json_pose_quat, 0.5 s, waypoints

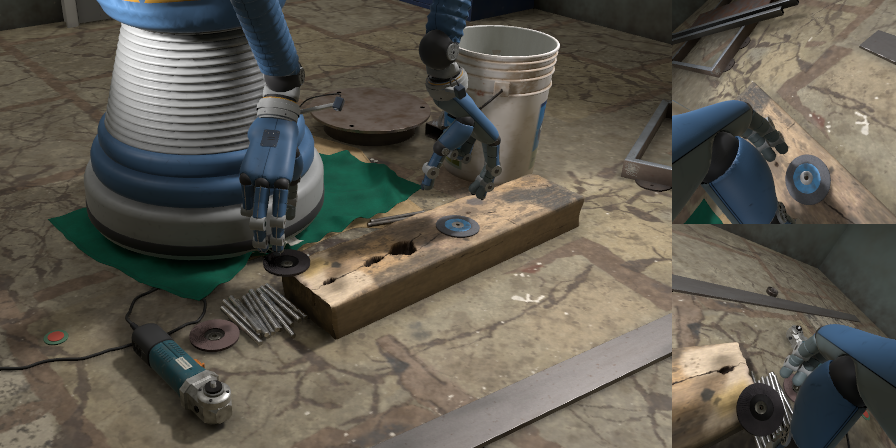R 444 -72 174, 0 0 -100, 64 -77 0, 116, tips 27 4 198, 42 146 200, 11 146 200, -19 65 106. L 549 332 196, -7 -29 -96, -23 -93 30, 116, tips 27 -4 198, 42 -145 199, 12 -146 199, -19 -64 107. Camera 1627 -858 976, -68 54 -49, 61 79 1
{"right": {"position": [0.444, -0.072, 0.174], "rotation": [0.001, 0.940, 0.341, 0.000], "gripper": 0.116, "thumb": [0.027, 0.004, 0.198], "index": [0.042, 0.146, 0.200], "middle": [0.011, 0.146, 0.200], "ring": [-0.019, 0.065, 0.106]}, "left": {"position": [0.549, 0.332, 0.196], "rotation": [0.149, 0.981, -0.119, -0.018], "gripper": 0.116, "thumb": [0.027, -0.004, 0.198], "index": [0.042, -0.145, 0.199], "middle": [0.012, -0.146, 0.199], "ring": [-0.019, -0.064, 0.107]}}

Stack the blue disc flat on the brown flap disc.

{"right": {"position": [0.470, -0.076, 0.127], "rotation": [0.001, 0.940, 0.341, 0.001], "gripper": 0.102, "thumb": [0.027, 0.014, 0.198], "index": [0.042, 0.138, 0.200], "middle": [0.011, 0.139, 0.200], "ring": [-0.018, 0.066, 0.102]}, "left": {"index": [0.042, -0.146, 0.200]}}
